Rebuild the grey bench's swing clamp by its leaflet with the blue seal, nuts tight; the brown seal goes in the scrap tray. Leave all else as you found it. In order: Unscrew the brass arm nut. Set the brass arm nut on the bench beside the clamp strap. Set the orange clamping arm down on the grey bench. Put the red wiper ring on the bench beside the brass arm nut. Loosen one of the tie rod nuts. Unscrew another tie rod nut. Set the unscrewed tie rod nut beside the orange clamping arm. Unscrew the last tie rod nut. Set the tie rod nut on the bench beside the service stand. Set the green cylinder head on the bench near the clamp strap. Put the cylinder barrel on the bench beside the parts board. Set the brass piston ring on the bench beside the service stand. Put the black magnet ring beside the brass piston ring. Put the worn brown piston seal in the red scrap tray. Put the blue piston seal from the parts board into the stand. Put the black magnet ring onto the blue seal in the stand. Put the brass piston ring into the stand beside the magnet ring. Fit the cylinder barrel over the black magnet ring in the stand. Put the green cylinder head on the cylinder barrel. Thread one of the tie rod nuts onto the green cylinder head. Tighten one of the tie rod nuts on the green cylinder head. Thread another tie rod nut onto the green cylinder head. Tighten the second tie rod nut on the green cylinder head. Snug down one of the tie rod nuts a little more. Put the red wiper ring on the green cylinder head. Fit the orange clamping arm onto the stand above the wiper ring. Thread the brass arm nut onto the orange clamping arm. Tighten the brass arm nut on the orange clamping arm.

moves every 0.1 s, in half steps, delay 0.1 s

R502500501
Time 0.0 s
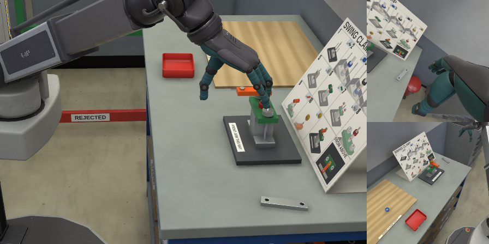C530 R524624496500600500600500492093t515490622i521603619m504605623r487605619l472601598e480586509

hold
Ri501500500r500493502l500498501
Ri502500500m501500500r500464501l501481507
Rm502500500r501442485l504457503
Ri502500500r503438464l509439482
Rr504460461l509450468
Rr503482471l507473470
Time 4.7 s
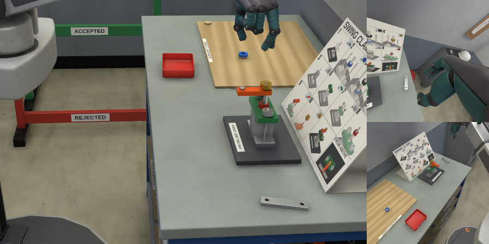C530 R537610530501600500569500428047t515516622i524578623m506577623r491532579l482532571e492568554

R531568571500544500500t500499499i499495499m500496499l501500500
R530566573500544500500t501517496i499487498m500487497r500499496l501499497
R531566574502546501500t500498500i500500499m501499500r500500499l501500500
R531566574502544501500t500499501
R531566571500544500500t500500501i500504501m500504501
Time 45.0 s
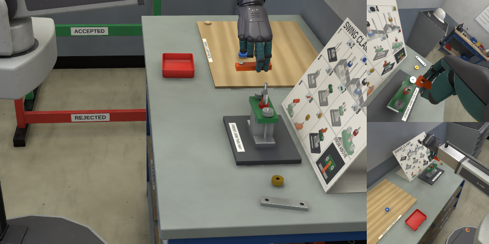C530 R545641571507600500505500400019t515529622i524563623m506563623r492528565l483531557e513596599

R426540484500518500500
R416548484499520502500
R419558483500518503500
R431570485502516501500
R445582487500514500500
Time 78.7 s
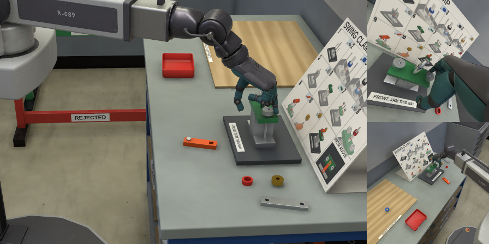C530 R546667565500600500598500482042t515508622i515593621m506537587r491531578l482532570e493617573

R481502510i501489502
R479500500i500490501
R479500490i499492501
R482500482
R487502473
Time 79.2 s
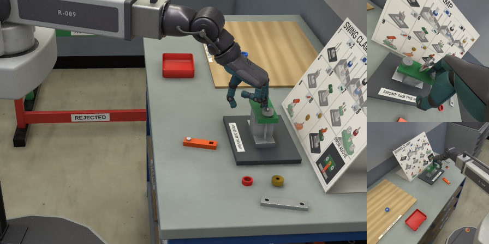C530 R541667566500600500598500482036t515508622i518583623m506537587r491531578l482532570e488617574

R494502471i497501500
R502500473i497504499
R509500474i498506499
R518500476i498509499
R524500484i499508499
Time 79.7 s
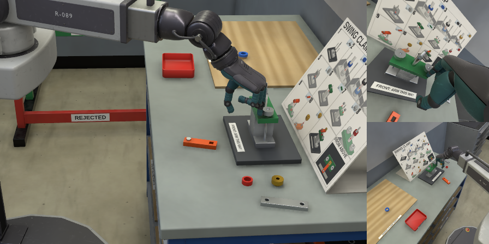C530 R540667560500600500598500482035t515508622i515580623m506537587r491531578l482532570e489617569

R525500498i499509499
R523502510i500504500
R514502520
R505500525i501500500
R500500524i502498501
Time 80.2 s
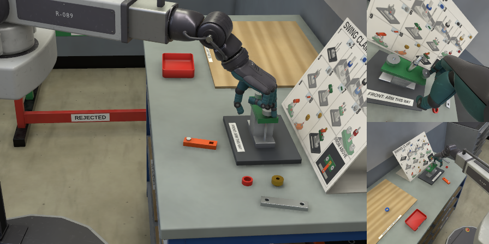C530 R546667560500600500598500482040t515508622i513590622m506537587r491531578l482532570e494617569

R498500524i502495501
R493500523i502492502
R487500518i502490502
R481502510i501489502
R479502500i500489501
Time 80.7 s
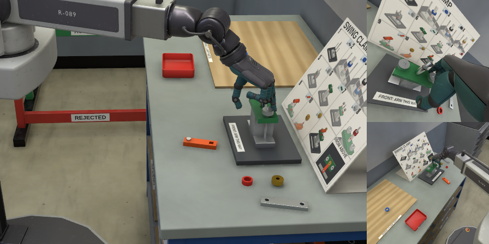C530 R545667566500600500598500482041t515508622i516592622m506537587r491531578l482532570e492617574

R479500490i499491501
R482500482
R485500474
R494500471i498501500
R503502471i498504499
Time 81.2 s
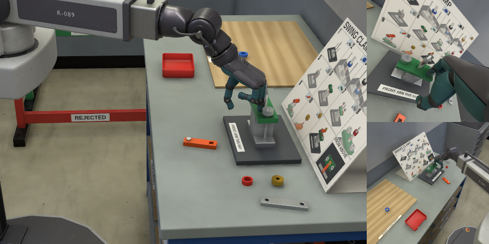C530 R539667564500600500598500482035t515508622i517580623m506537587r491531578l482532570e488617571

R511502472i498506499
R517500477i497510499
R524500484i497512499
R527500497i499510499
R523500510i500508499
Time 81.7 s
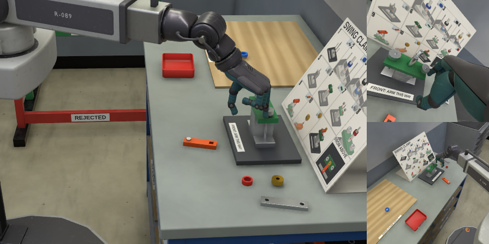C530 R543667558500600500598500482038t515508622i514586622m506537587r491531578l482532570e492617567

R513502519i501501500
R507502522i501497501
R515500513
R524500502i502494501
R518500497i501495501
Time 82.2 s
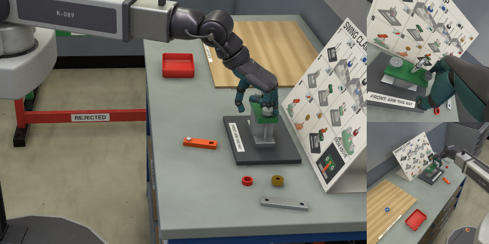C530 R547667562500600500598500481040t515508622i514590622m506537587r491531578l482532570e495617570

R507500498i500499500
hold
hold
R487500502
R476500506
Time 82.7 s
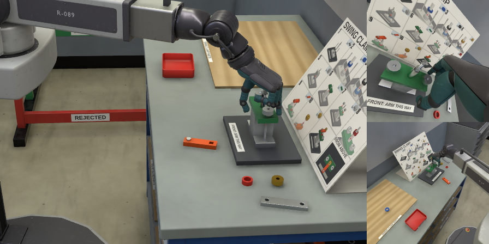C530 R549667562500600500598500482038t515508622i515587623m506537587r491531578l482532570e497617570

R481500513
R492500519
R492500519i500493501
R486500517i500492501
R482502508i500491501
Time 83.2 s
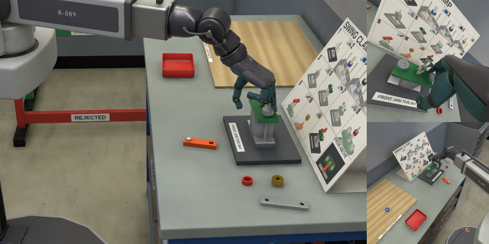C530 R545667566500600500598500482042t515508622i515593622m506537587r491531578l482532570e493617573

R480502499i500490501
R479500490i499490501
R482500482i498490501
R487502473i497492501
R493502468i496496500
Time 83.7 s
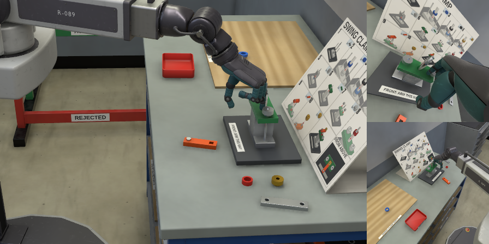C530 R540667566500600500599500483035t515508622i518581623m506537587r491531578l482532570e488617574

R503502471i498503500
R511500472i499506499
R517500477i499509499
R523500485i500508499
R525500498i500507499
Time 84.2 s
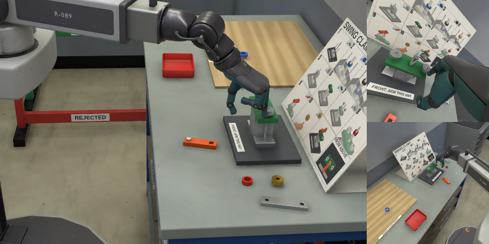C530 R542667558500600500598500482037t515508622i514583623m506537587r491531578l482532570e490617568

R525500511
R514502520i501504499
R505502525i501501500
R502500525
R500500524i502495501
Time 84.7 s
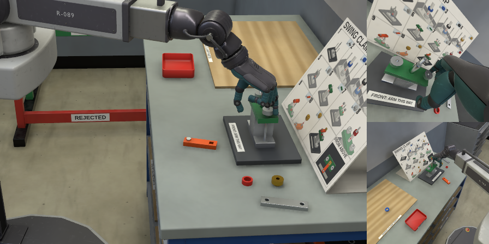C530 R546667562500600500598500481042t515508622i514594621m506537587r491531578l482532570e494617570

R492500522i502492502
R486500517i501491502
R482500508i500491501
R480502499i500490501
R479502490i499491501
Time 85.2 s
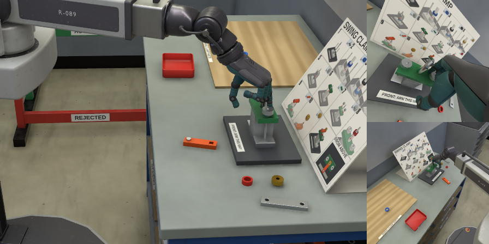C530 R543667567500600500598500482040t515508622i517590622m506537587r491531578l482532570e491617575

R482500482
R488500474i496493501
R493502468
R503504469i497502499
R509502471i498505499
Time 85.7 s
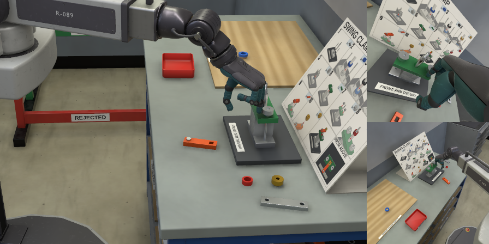C530 R540667561500600500598500482034t515508622i516578623m506537587r491531578l482532570e488617570

R517500477i498507499
R523500485i498507499
R527500497i499508499
R523500510i500506499
R514500520i501504500
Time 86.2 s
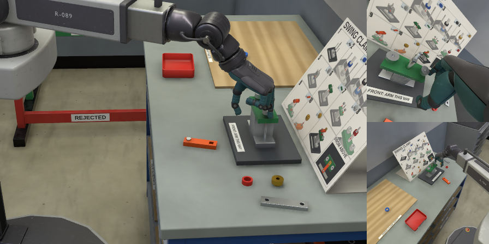C530 R545667559500600500598500482039t515508622i513587622m506537587r491531578l482532570e493617568

R505500525
R501500527i502499500
R498502524i502495501
R492502522i503493501
R487500518i502491502
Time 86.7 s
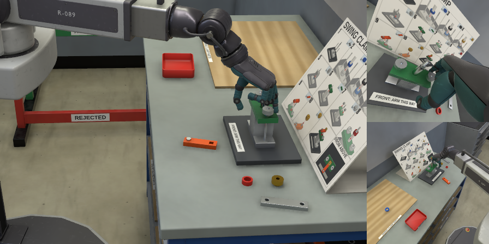C530 R545667565500600500598500482042t515508622i514594621m506537587r491531578l482532570e494617572

R482500508i501490502
R479500500i500490501
R479500490i499491501
R482502482
R487502475i498495500
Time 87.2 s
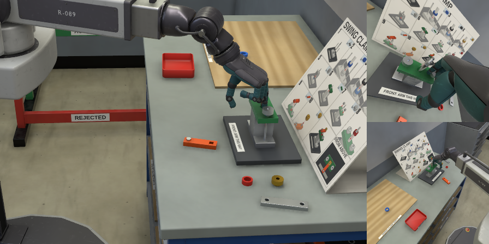C530 R541667567500600500598500482037t515508622i518584623m506537587r491531578l482532570e489617574

R494500471
R502500470i497502499
R511502472i497503499
R518502479
R523500485i498504500
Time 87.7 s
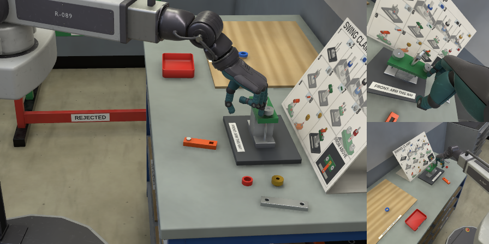C530 R541667559500600500598500482034t515508622i515578622m506537587r491531578l482532570e490617568

R527500497i499505500
R526500509i500504500
R514500520i501501500
R506502526i502500500
R514502517i503496501
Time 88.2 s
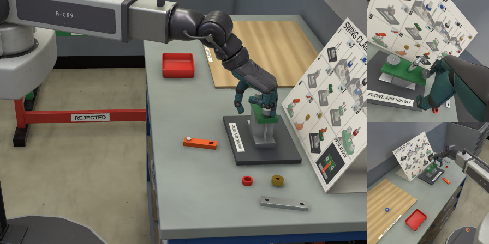C530 R546667561500600500598500481039t515508622i513589622m506537587r491531578l482532570e494617570

R523502504i503491501
R517500499i502491501
Ri500498500
Ri499505500
Ri499507500
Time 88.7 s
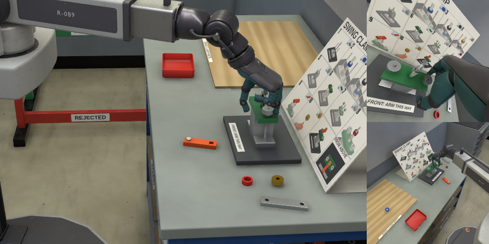C530 R549667562500600500598500482036t515508622i516581623m506537587r491531578l482532570e497617570

hold
Rt500501500i500496500
R507500498t500505500i500491500
R510500498t500508500i500494500
R511500496t500511500i499494500
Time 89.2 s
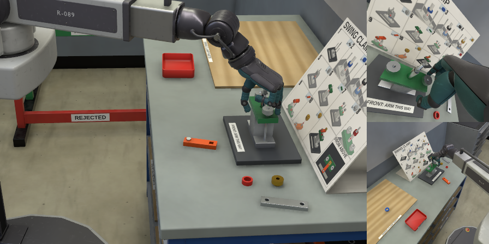C530 R550667562500600500598500482031t515512622i516579623m506537587r491531578l482532570e498617570

R511498496t500503500i500493500m500500499
R510498498t501517496i502476496m500498496r500499496l501500498
R510500498t500495500i500499500m501500500r500500499l500500501
R507500498t500497500m500500501
Rt500495501r500500501
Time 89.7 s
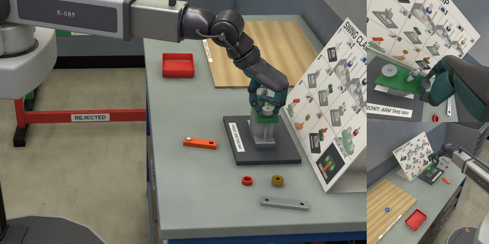C530 R553667561500600500598500482016t515521621i516568622m507536585r491531577l482532569e500616569

hold
Rt501509499i501491499m500500499l501500500
Rt500501500i500499500m500500499
Rt500503500i500497500m501500500
Rt499504501i499498500m500500501
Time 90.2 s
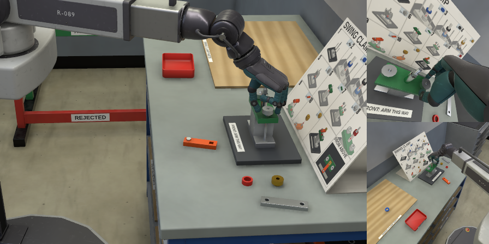C530 R552667561500600500598500482016t516522621i516570623m506536586r492531578l482532570e501616569

Rt499509501i500492500
Rt500511500i501491499
Rt500503499i500498500m500500499
Rt501507497i501493499m500499497r500499497l501500498
Rt502513495i502488497m500498496r500499496l502499496
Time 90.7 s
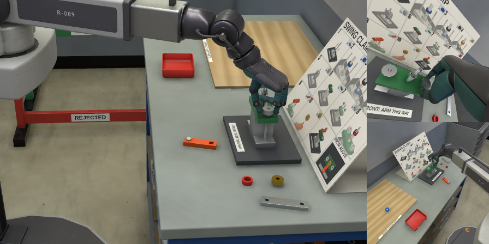C530 R552667561500600500598500482009t515527622i515567623m506536587r492531578l482532570e501616569

Ri502486497m500498496r500499496
Rt501515496i502485497m500498496r500499496l502499496
R501500498500492500500m500498496r500499496l501499496
R501500498500458500500m500499496r500499496l501499496
R500502500502424501500m500499496r500499496l501499496
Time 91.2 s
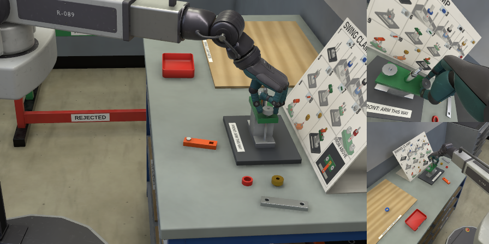C530 R552667561500600500599500489006t515528622i516564623m506533580r492530573l483530564e501616569

R501502498502408501500i502487497m501499496r500499496l501500497
R501500498500402500500m501499496r500499496
R500500500500402500500m500499496r500499496l500501498
R501500498503410500500t502516495m500499496r500499496
R501496498504444501500
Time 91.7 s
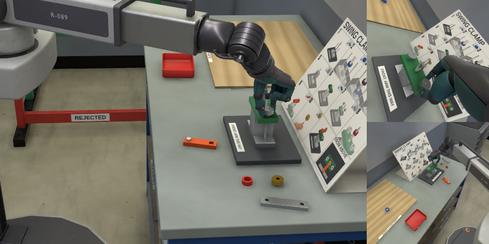C530 R552667562501600499572501569005t515528622i516564623m507532575r492528568l484530559e510616551

R501494498502480501500m500500497r500500497l500501498
R500492500
R500492500
Rm500501498r500501498
hold
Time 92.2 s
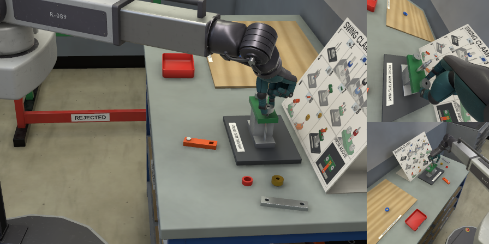C530 R552665562501600500559500581005t515528622i516564623m507532571r492528565l483531556e516615547

hold
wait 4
R500488500
R500474500
R500466500
R500462500502504501500
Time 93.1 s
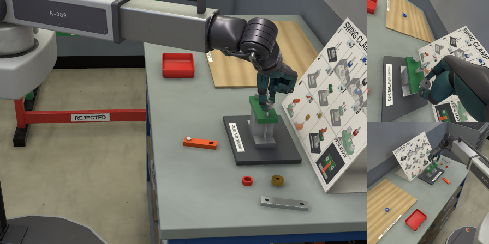C530 R552661562500600500559500580006t515528622i516564623m507533570r492529564l483531556e516612547

R498462499502516501500
R494464495500530500500
R481484492500548500500
R471506488500562500500
R465520486500568500500
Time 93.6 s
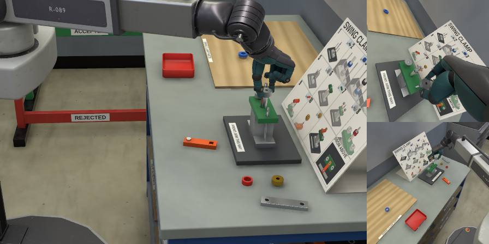C530 R548654560500600500584500554006t515528622i516564623m507533570r492529564l483531556e504606551

R463526484500570500500
R462530483498572499500
R462530483497572500500
R462530483497572500500
R463530484498572499500
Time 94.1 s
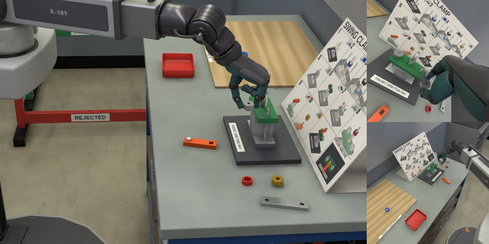C530 R538662555500600501599500489006t515528622i516564623m507533570r492529564l483531556e487613563

R463530484499572502500
R465528483499572502500
R463530484497570500500
R462530483497570500500
R463530484499572502500
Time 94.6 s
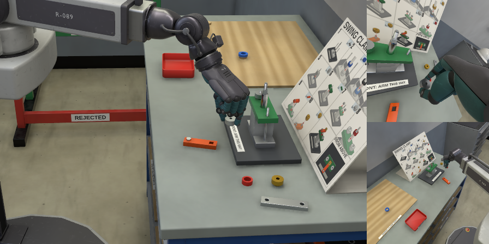C530 R527670551501600501570500429006t515528622i516564623m507533570r492529564l483531556e481619574

R463532484500574503500
R465540483499572502500
R466550481497566503500
R475564486499550504500
R485570493500532503500
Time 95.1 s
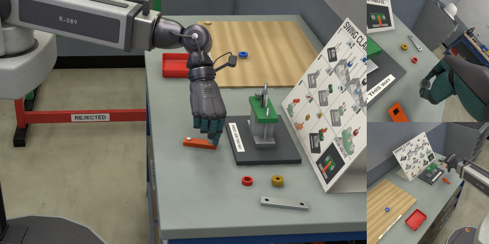C530 R518683546501600500516500401006t515528622i516564623m507533570r492529564l483531556e485629579

R493558496499516502500
R498536499
R500522500
R500516500
R501510498
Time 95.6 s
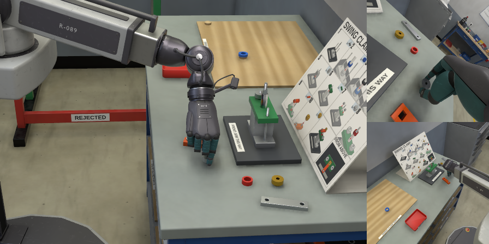C530 R516693546500600500509500400006t515528622i516564623m507533570r492529564l483531556e487638579

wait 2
Rt501512497i501491498
Rt500504499i500497499
Rt500499500i500501500r500500501
R503500500r500500501
R503490500t500499500i500501500r500500499
R501480498i500501500r500500499
R500470500t500497499i500503500
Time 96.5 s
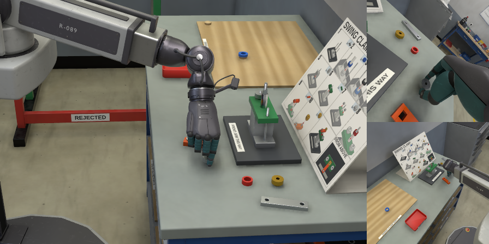C530 R517692546500600500509500400009t515525622i516566623m507533570r492529565l483531556e487637579

R500462506t500494499i500508500m500500504r500500503l500499504
R502454523t500494500i500509500m500501505r500499505l499500505
R505448544500498500500t500497500m499502511r499501509l499500509
R506450566500494500500m500501506l500500505
R509454582502492501500m500500508r499502507l500501509
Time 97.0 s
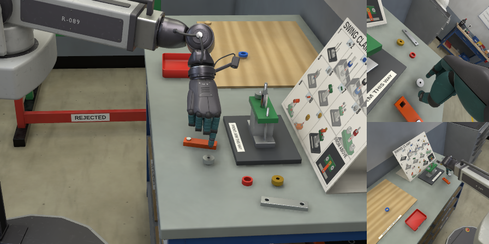C530 R517678556500600500511499401020t515520622i516575623m506534579r492529573l482531564e486625587

R514456585502490501500m500502507r500501503l500501503
R522454585500486500500r500501503l500501502
R538454575502482501500m500501503r500501502l500501502
R556454564502476501500m500501502l500501503
R573454550502470501500
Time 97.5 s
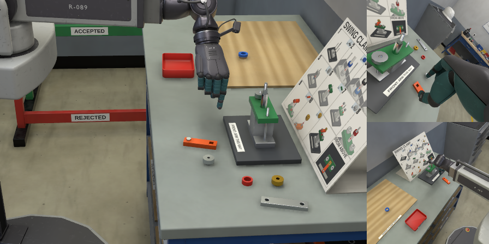C530 R523666576500600499523500403020t515520622i516575623m507535586r492531577l482532568e488617601

R582456536501466498500
R583458526501466498500l500500501
R577466521501468498500
R562488517501474498500
R545510509501482498500
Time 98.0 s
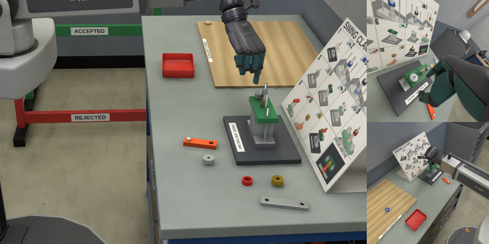C530 R544655585500600500551500414021t515520622i516575623m507536587r492531578l482532570e501607606

R526522504501490498500
R510526501
R501516498500498500500
R501504498
hold
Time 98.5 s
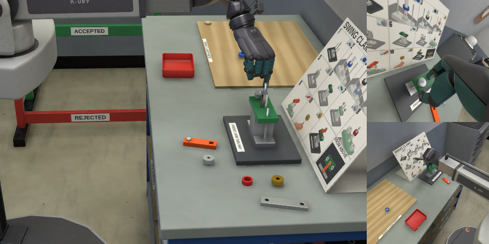C530 R549660587500600500557500418021t515520622i516575623m507536587r492531578l482532570e505610606

hold
hold
hold
hold
R501500496
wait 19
R501508498t500501500i500498499
R501514496t500498500i500502499
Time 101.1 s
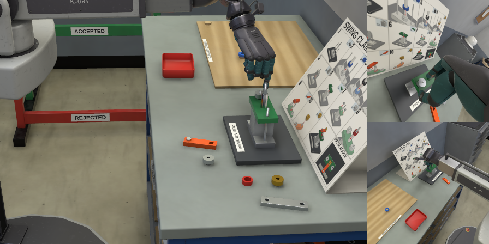C530 R549660586500600500557500418021t515520622i516575623m507536587r492531578l482532570e505610606

R501516496t500494500i500506499
R500518497t500491500i499510500
R501518498t500490500i499510500
R501518498
R501518498
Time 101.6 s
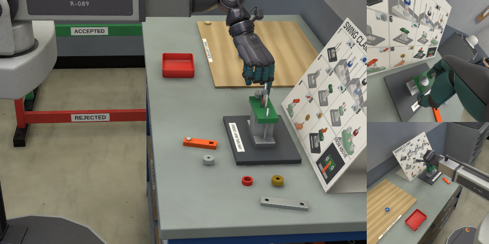C530 R549664586500600500557500418033t515512622i515584623m507536587r492531578l482532570e505614606

R501516498
R501510498
hold
hold
R492500509
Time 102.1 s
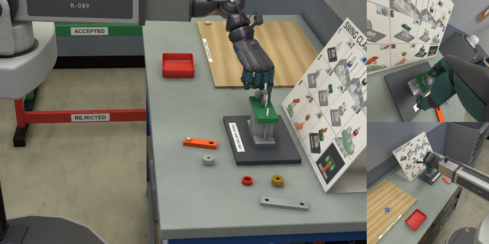C530 R549667586500600500557500418038t515509622i515586623m507536587r492531578l482532570e505617606

R487500521
R497500521
R508500518
R509500521i501493501
R505500522i502492501
